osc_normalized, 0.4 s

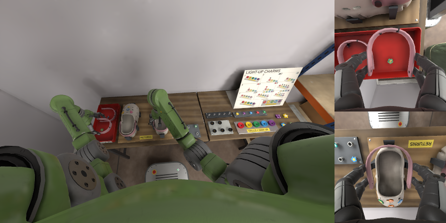R 409 11 115, 0 -1 -100, 1 100 -1, 98, tips 19 -59 148, 18 55 147, -18 56 147, -18 -59 146. L 428 423 88, -2 -17 -99, -99 10 0, 99, tips 18 59 147, 18 -57 147, -18 -57 147, -18 58 147. Base. Head -5 60. Camera 100 -3 776, 50 -4 -87, -9 -100 0

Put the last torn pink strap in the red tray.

[0.002, 0.002, -0.011, 0.000, 0.000, 0.000, -0.32, 0.000, 0.000, 0.000, 0.000, 0.000, 0.000, 0.000, 0.000, 0.000, 0.000, 0.000, 0.000, -0.058, 0.088, -0.324, -0.015, 0.006, 0.113, -0.34, 0.000, 0.009, 0.000, 0.000, -0.021, -0.001, 0.000, -0.016, 0.002, 0.000, 0.011, 0.000, 0.000, 0.000, 0.000, 0.000, 0.000]
